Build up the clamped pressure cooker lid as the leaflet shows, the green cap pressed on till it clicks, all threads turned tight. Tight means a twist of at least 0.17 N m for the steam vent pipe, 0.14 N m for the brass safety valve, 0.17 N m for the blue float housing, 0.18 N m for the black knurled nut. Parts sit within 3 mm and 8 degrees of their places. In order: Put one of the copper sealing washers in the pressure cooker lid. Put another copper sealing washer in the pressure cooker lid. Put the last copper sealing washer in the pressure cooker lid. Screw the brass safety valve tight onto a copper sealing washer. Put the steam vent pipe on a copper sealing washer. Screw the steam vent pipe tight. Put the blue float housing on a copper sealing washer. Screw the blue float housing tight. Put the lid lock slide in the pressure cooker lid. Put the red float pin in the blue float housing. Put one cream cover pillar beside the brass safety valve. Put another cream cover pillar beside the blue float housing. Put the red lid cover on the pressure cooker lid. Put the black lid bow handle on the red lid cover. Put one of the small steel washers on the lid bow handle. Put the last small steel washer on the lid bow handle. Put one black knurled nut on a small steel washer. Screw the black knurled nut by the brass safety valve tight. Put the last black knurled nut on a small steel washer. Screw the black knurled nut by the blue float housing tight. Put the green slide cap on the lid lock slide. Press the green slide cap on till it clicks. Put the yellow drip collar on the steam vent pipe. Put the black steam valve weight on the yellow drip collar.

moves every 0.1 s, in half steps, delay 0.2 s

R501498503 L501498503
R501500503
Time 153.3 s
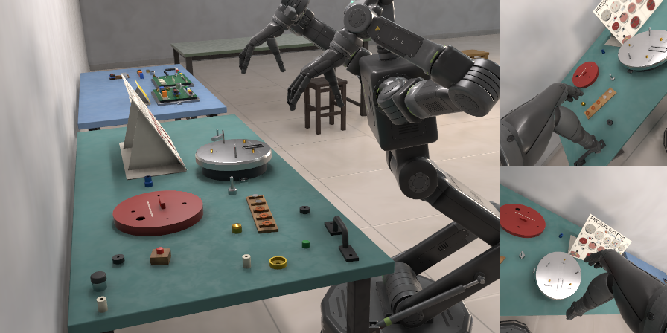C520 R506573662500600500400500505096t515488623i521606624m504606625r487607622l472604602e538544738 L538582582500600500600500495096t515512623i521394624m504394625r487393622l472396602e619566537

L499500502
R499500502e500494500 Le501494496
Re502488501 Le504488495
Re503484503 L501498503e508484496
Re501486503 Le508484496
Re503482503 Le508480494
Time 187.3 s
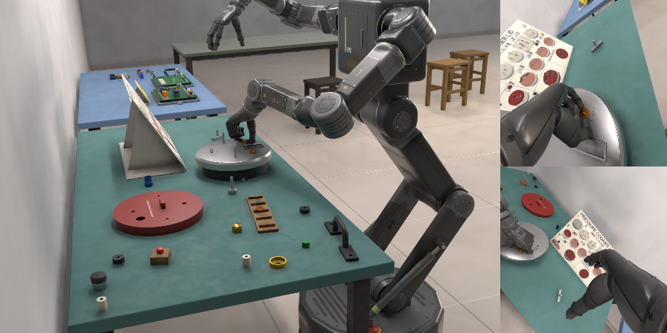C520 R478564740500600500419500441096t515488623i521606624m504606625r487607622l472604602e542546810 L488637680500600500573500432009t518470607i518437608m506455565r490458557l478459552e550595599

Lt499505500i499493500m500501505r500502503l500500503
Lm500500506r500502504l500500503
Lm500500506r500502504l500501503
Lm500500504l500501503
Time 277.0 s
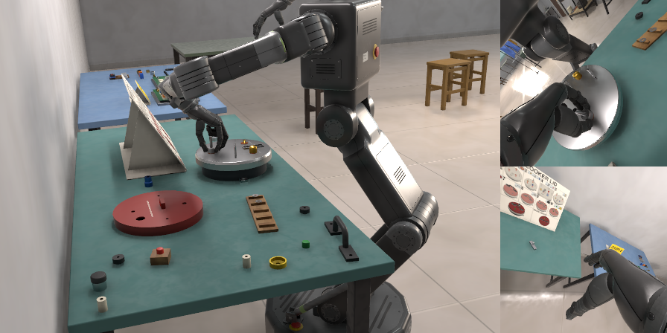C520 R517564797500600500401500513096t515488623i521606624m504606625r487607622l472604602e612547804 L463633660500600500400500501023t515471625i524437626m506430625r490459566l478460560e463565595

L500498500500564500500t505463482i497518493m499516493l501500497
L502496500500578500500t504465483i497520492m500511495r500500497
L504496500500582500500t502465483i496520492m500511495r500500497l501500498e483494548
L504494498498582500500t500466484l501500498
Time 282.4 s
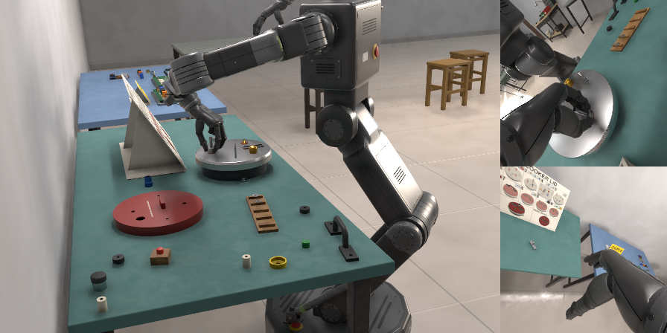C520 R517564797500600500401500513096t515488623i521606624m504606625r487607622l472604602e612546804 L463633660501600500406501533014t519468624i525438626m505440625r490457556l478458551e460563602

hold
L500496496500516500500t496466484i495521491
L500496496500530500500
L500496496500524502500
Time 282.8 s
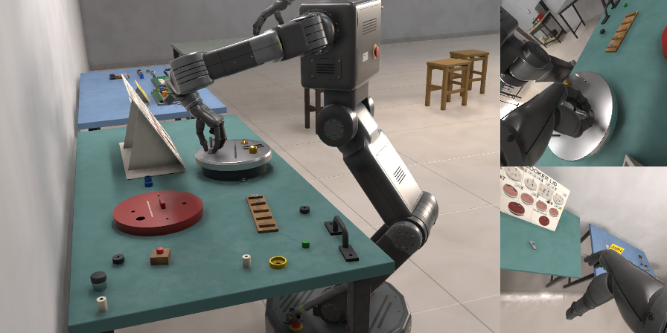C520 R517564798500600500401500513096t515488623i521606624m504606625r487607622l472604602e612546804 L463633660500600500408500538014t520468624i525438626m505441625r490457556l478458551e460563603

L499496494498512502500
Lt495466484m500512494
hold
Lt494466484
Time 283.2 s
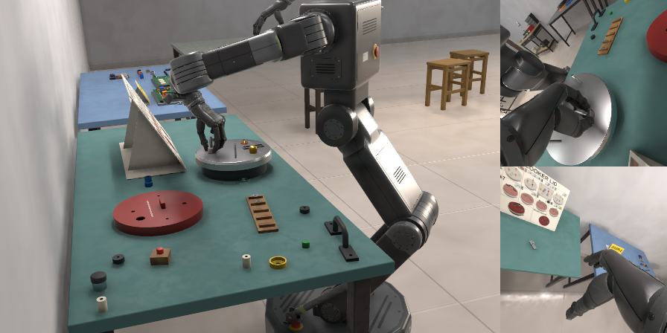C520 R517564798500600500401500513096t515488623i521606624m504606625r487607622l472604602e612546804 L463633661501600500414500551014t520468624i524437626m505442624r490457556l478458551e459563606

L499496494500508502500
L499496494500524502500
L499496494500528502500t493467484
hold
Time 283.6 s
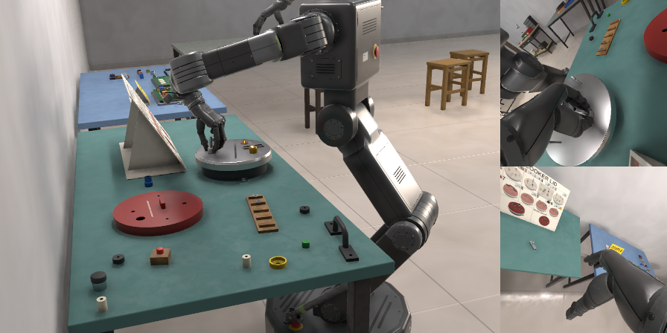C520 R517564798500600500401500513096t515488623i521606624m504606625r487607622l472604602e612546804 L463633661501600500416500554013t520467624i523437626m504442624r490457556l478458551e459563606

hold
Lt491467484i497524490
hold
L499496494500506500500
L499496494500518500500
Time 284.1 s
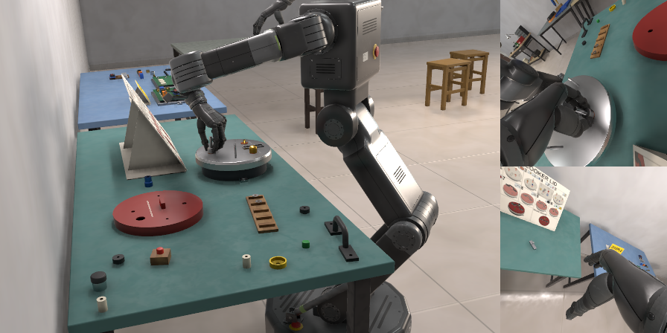C520 R517564798500600500401500513096t515488623i521606624m504606625r487607622l472604602e612546804 L463633661500600500421500562013t520467624i524436626m504442624r490457556l478458551e459563607

L499496494498530502500t490467484
L499496494498524502500
hold
L497496492
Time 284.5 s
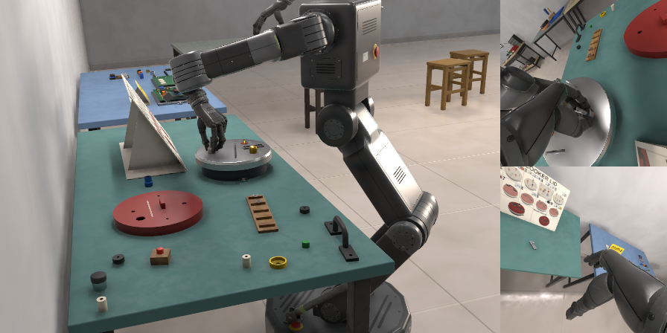C520 R517564798500600500401500513096t515488623i521606624m504606625r487607622l472604602e612546804 L463633661500600500429500571013t519467624i524436626m504443624r490457556l478458551e458563609

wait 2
Lt496483494i498512496m501505497
L497494492t501500500i500501500m500501500
Lt500501500i500499500m500499500
L497492494t499501500i500499500m500498500
L497494494t499501500i500498500m500498500
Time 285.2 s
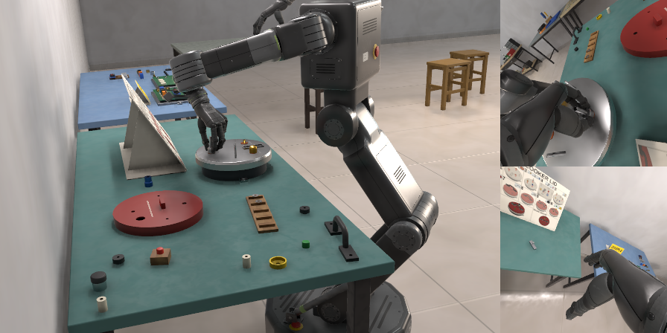C520 R517564798500600500401500513096t515488623i521606624m504606625r487607622l472604602e612546805 L463633661501600500431500572014t521468624i525436626m504443624r490457556l478458551e458563609

Lt499501499i500497499m500498499
Lt497507499i500493499m501490499r500502504l500500502
Lt495510500i499494500m501487500r500501503l500501503
Lt496507500m502489500r500502506l501503504
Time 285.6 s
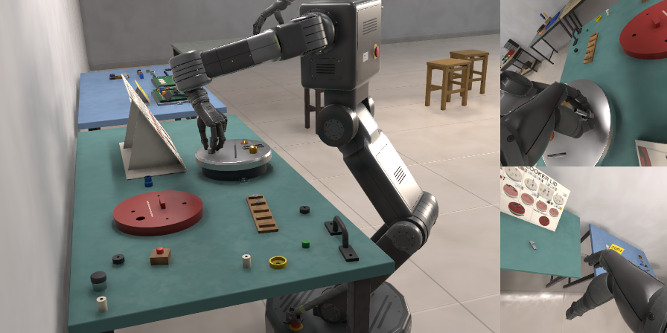C520 R517564797500600500401500513096t515488623i521606624m504606625r487607622l472604602e612546804 L463632660500600500431500573021t520471624i525434626m504438625r490457556l478458551e458563609

Lt498502500m502497500r500501504l501502505
L502484500r500500504l500500503e498486498
L500458500m500502501r500500502l500500503e494464497
L500438496500494500500t499500501r500500502e493446491
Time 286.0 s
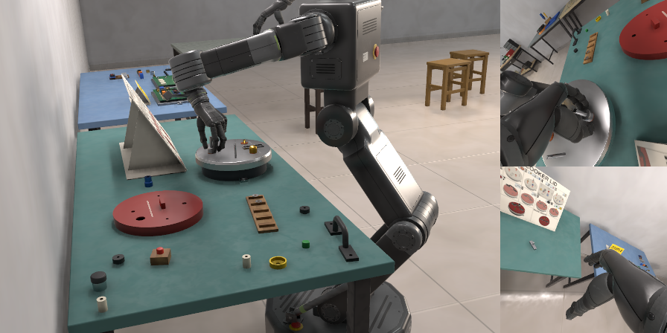C520 R517564797500600500401500513096t515488623i521606624m504606625r487607622l472604602e612546804 L463632660500600500431500573038t516479624i524428626m506426625r490459562l479461556e458563609

L499430488500480500500r500500502
L496438478500464500500r500500502l500500501
L491458469500452500500r500501501
L486476461500444500500r500501501
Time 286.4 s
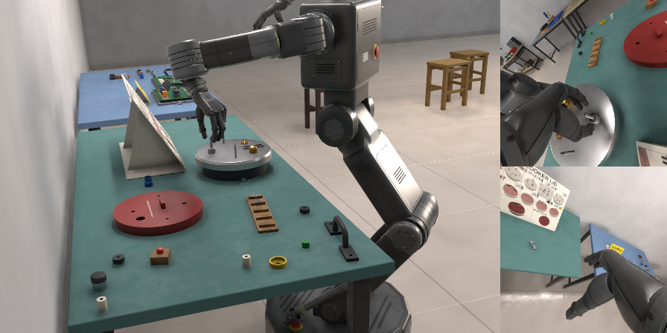C520 R517564798500600500401500513096t515488623i521606624m504606625r487607622l472604602e612546804 L463621659500600500427500569037t515479625i524428626m506428626r490459565l479461559e457555607

L479484460500440500500
L478488462502442500500
L476490464502440500500e526492445
L474494467500440500500e525490451
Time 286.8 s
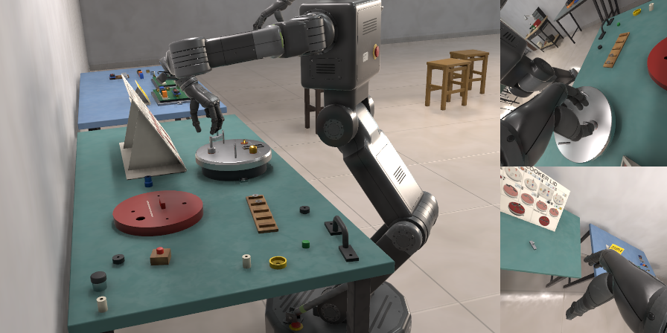C520 R517564797500600500401500513096t515488623i521606624m504606625r487607622l472604602e612546804 L460615653500600500408500538037t515479625i524428626m506428626r490460566l478461559e461552595

L472496469500442500500
L470498469500442500500
L468498469500442500500
L469500473500442500500
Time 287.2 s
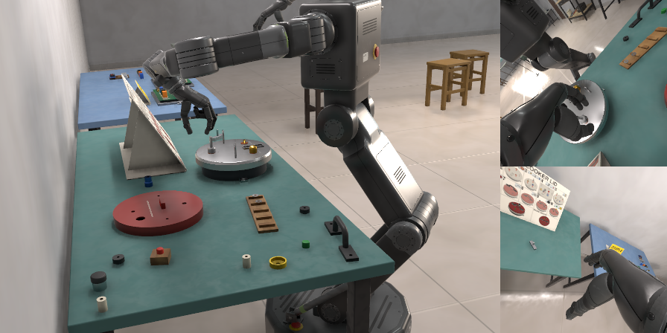C520 R517564797500600500401500513096t515488623i521606624m504606625r487607622l472604602e612547804 L455614646500600500400500497037t515479625i524428626m506428626r490460566l478461559e466551585

L467502475500442500500
L465504476500442500500
L463506478500442500500
L464508480500442500500
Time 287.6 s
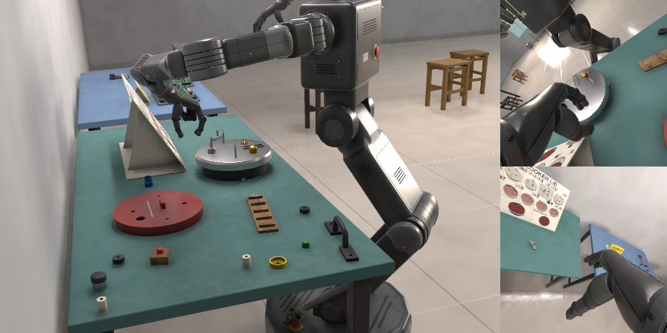C520 R517564797500600500401500513096t515488623i521606624m504606625r487607622l472604602e612547804 L448614641500600500410500457037t515479625i524428626m506428626r490460566l478461559e472551577

L464508482500442502500
L462510484500442502500
L460512486500442502500
L461514490500442500500
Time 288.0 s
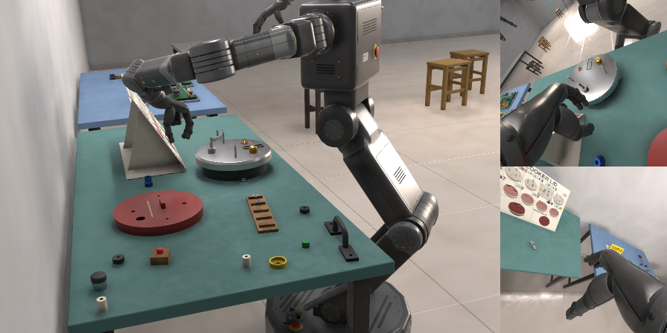C520 R517564797500600500401500513096t515488623i521606624m504606625r487607622l472604602e612547804 L441616637501600500434500425037t515479625i524428626m506428626r490460566l478461559e477551571

L461514492500442500500
L461518492500440502500
L461520494500440502500
L462522498500442502500
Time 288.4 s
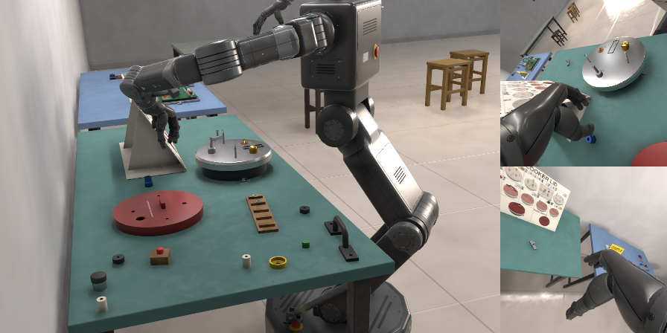C520 R517564797500600500401500513096t515488623i521606624m504606625r487607622l472604602e612547804 L433619634501600500470500405037t515479625i524428626m506428626r490460566l478461559e480551567

L462524500500442502500
L462528504500442502500
L464532506500442500500e496496502
L467538508500442500500
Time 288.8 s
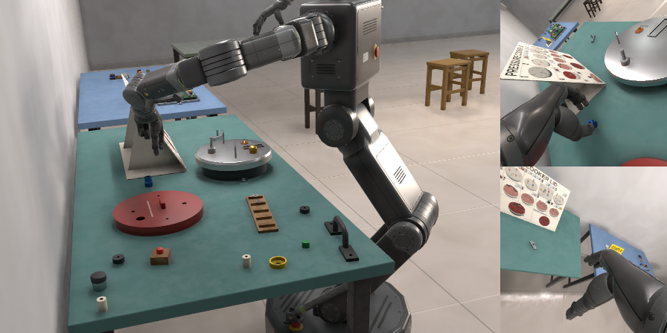C520 R517564797500600500401500513096t515488623i521606624m504606625r487607622l472604602e612547804 L425623634500600500511500401037t515479625i524428626m506428626r490460566l478461559e483552565

L469544507500442502500
L477552509498442502500
L485552508498446502500
L491544507500456502500
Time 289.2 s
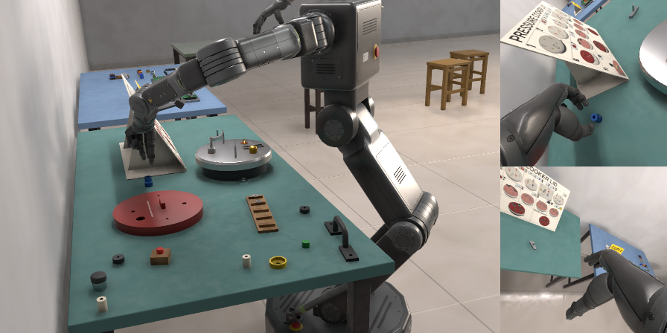C520 R517564797500600500401500513096t515488623i521606624m504606625r487607622l472604602e612547804 L418631635501600500550500413037t515479625i524428626m506428626r490460566l478461559e481552567

L496526502
L500508502500492500500
L500500500500498500500
hold
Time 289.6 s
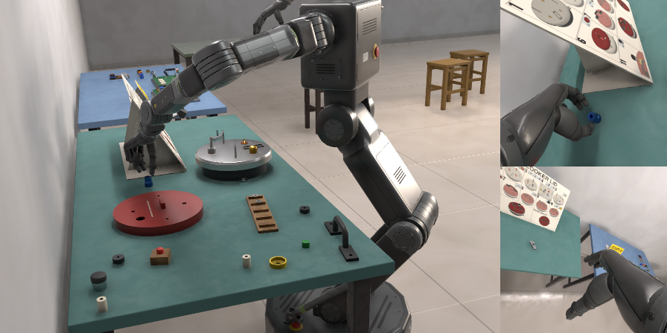C520 R517564797500600500401500513096t515488623i521606624m504606625r487607622l472604602e612547804 L415640636500600500573500431037t515479625i524428626m506428626r490460566l478461559e479554569

hold
L502510500
L502524502
L502534502
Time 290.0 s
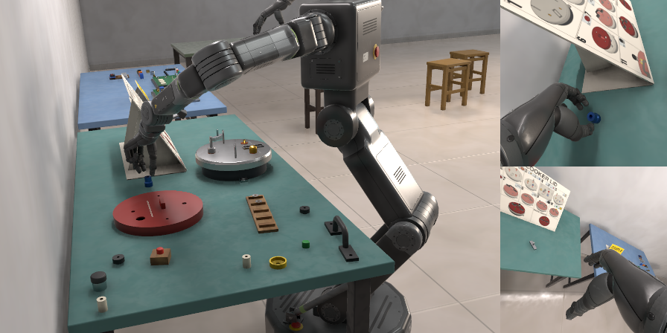C520 R517564797500600500401500513096t515488623i521606624m504606625r487607622l472604602e612547804 L415640636500600500573500432037t515479625i524428626m506428626r490460566l478461559e479554569

L502536500
L500530500
L500524500
L500512500
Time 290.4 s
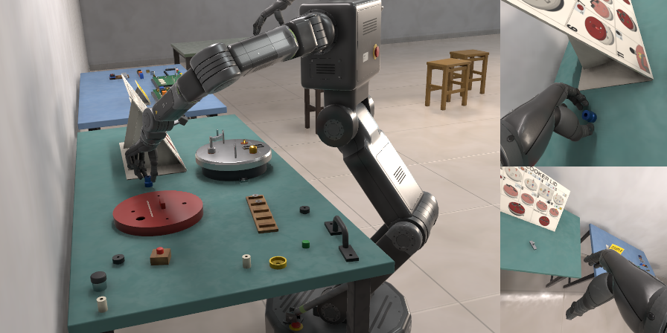C520 R517564797500600500401500513096t515488623i521606624m504606625r487607622l472604602e612547804 L416646636500600500573500432037t515479625i524428626m506428626r490460566l478461559e477556571

hold
hold
Lt500497500i500503500m500502500
Lt500494500i500506500m500506500
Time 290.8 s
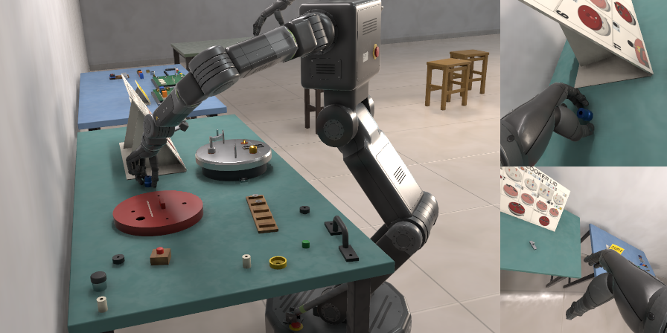C520 R517564797500600500401500513096t515488623i521606624m504606625r487607622l472604602e612547804 L416650636500600500573500432037t515479625i524428626m506428626r490460566l478461559e477557572

Lt500494500i500506500
Lt500494500i500506500m500506500
Lt500495500i500506500m500506500
Lt500495500i500507500m500506500
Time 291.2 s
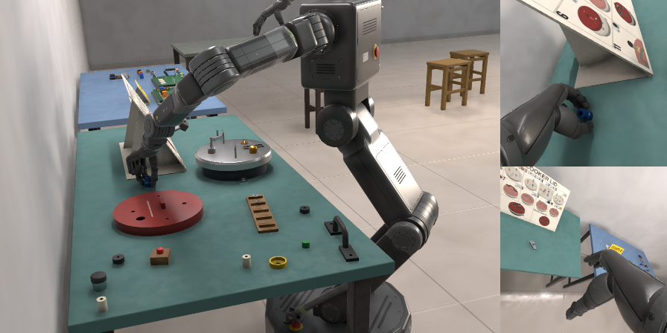C520 R517564797500600500401500513096t515488623i521606624m504606625r487607622l472604602e612547804 L416649636500600500573500432025t515473625i524433626m506433626r490460566l478461559e477557572

Lt500500499i500505499m500501499
Lt500494498i500502498m500502498r500500499
Lt501489497i499503498m500503498r500500497l501500498
hold
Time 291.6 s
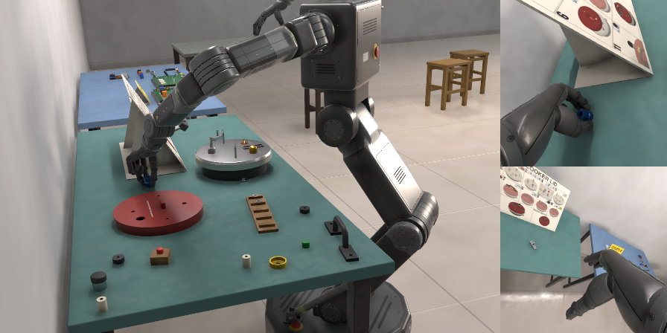C520 R517564797500600500401500513096t515488623i521606624m504606625r487607622l472604602e612547804 L416649636500600500573500432019t515472625i524439626m506437625r490460566l478461559e477557572

Lt501491498r500500497l501499497
Li499504499m500504499r500500497
Li499505499r500500497l501500498
Lr500500497l500500498
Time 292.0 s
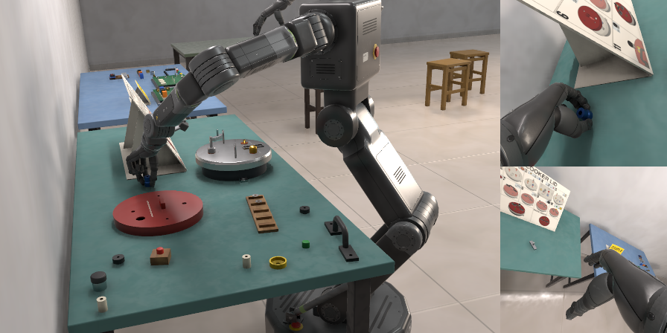C520 R517564797500600500401500513096t515488623i521606624m504606625r487607622l472604602e612547804 L416649636500600500573500432017t515470624i524438625m506437625r490460563l479460557e477557572

Lt501491498m500505498r500500497l500500498
Ll500500498
L500490500r500499498l500499498
L500472500500504500500t501490497l500499498
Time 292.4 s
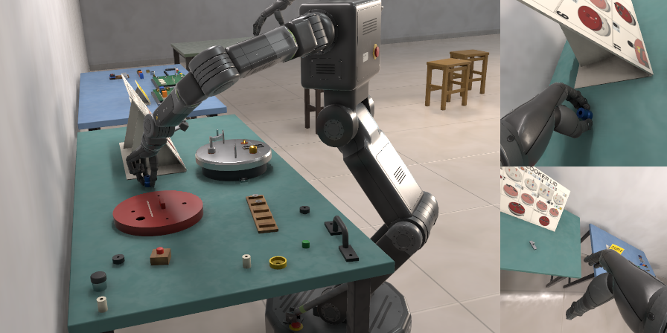C520 R517564797500600500401500513096t515488623i521606624m504606625r487607622l472604602e612547804 L416649636500600500573500432017t515470624i524438625m506437625r491460559l479460554e477557572

L506446499500510500500r499499498
L518424498500520500500r499499499l500499499
L534410500500528500500i499506498m500505498
L553408502500536500500t501489497r500498499l500499499
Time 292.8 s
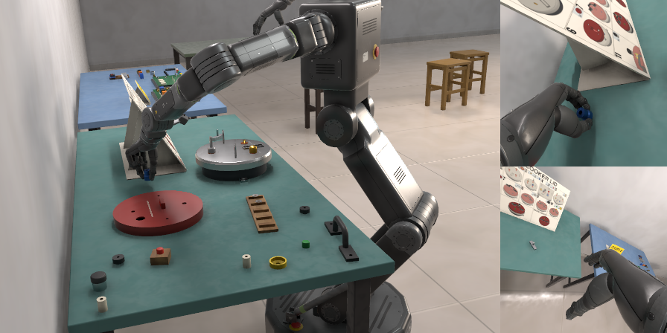C520 R517564797500600500401500513096t515488623i521606624m504606625r487607622l472604602e612547804 L416642636500600500570500429017t515469624i524438626m506437625r490459557l479459552e478555570

L571414508500542500500m500506498
L586424517500546498500
L595438526500548498500
L600450535500550498500
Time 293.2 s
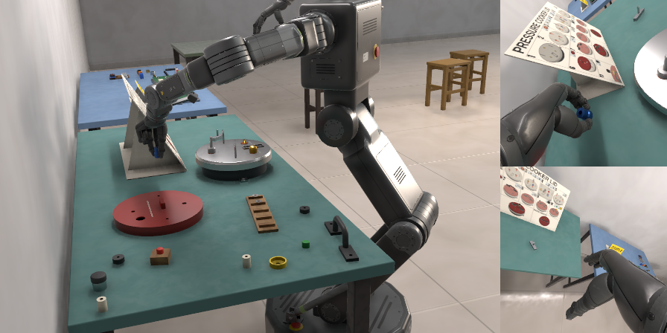C520 R517564797500600500401500513096t515488623i521606624m504606625r487607622l472604602e612547804 L428625637499600500550500413017t515469624i524438625m506437625r490457556l478458551e486550562

L601460541500552498500
L602470547500552498500
L598476553500552498500
L599484561500552498500
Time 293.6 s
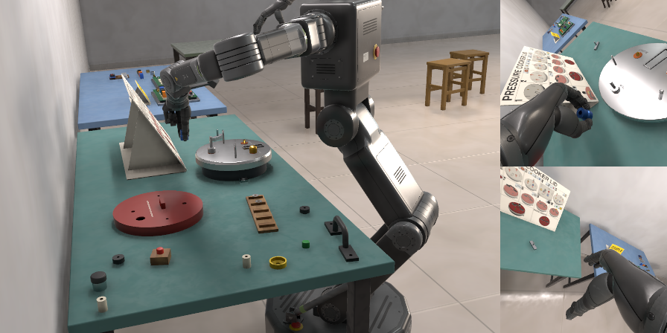C520 R517564797500600500401500513096t515488623i521606624m504606625r487607622l472604602e612547804 L448615644499600500517500402017t515469624i524438625m506438625r490457556l478458551e492548558

L596490566500554498500
L592498570500552498500e444506542
L587506575502552498500
L579512582502552498500
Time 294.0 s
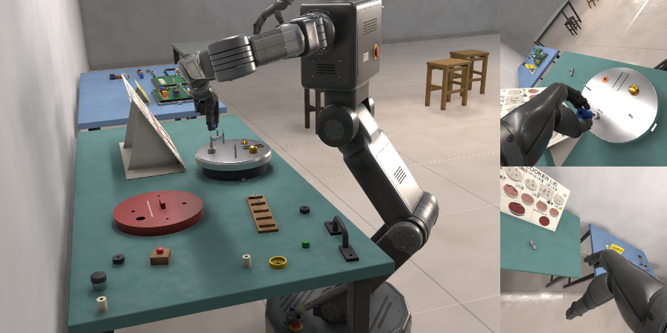C520 R517564797500600500401500513096t515488623i521606624m504606625r487607622l472604602e612547804 L468612656499600500481499402017t515469624i524438625m506438625r490457556l478458551e488548561

L574522582500550498500
L559532578500546500500
L544540568500540500500
L527546547502530500500
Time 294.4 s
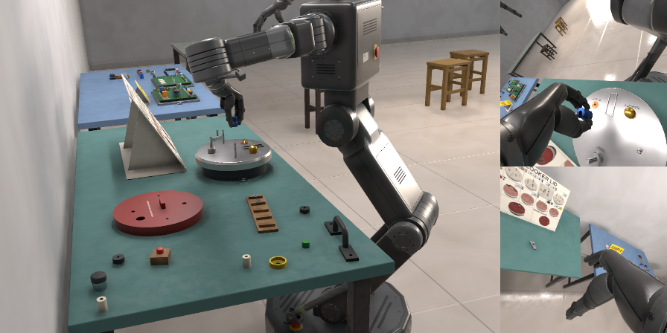C520 R517564797500600500401500513096t515488623i521606624m504606625r487607622l472604602e612547805 L483616672500600500448500415017t515469624i524438625m506438625r490457556l478458551e473551575

L515542528502520500500
L507526511
hold
L498498496500500500500
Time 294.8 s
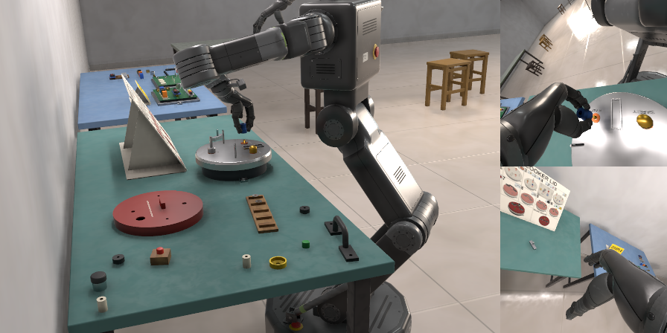C520 R517564797500600500401500513096t515488623i521606624m504606625r487607622l472604602e612547805 L489625681500600500432500426017t515469624i524438625m506438625r490457556l478458551e464557590

hold
hold
L500510498
L500522496e500502500
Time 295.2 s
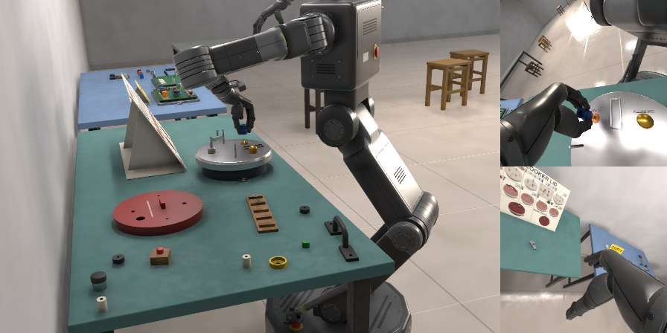C520 R517564797500600500401500513096t515488623i521606624m504606625r487607622l472604602e612547805 L489625681500600500432500427017t515469624i524438625m506438625r490457556l478458551e464558591

L499526494
L500518496
L502514498
L500510500
